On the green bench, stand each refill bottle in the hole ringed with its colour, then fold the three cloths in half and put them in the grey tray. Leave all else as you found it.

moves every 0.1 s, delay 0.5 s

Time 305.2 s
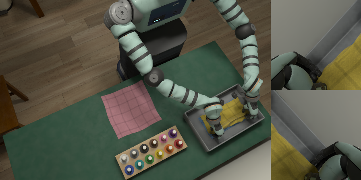C569 R602781303500600500548500412016t513524605i517553605m503554605e523726355 L646781328500600500452500588016t513475604i518447605m503446605e640734423

Rt500499500 L499497499
hold
hold
hold
hold
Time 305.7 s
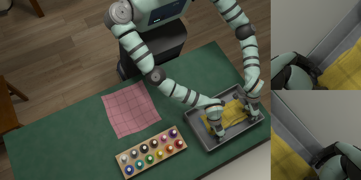C569 R603780302500600500548500412029t513518605i517560605m503560605e525725356 L647780326500600500452500588029t512481605i518440605m504440605e639733422

hold
R497497502 L498498501
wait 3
R498495502 L499495501
R498491502 L499490501
R498486501 L499485501
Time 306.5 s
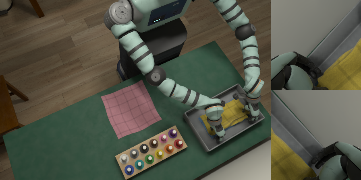C569 R603780302500600500548500412030t513518605i517561605m503561605e525724356 L647780326500600500452500588030t512482605i518440605m504440605e639733421

R498482501 L499481501
R498480502 L499480501
R498481501 L498481501
R498485501 L499484501
R499489502 L499488501
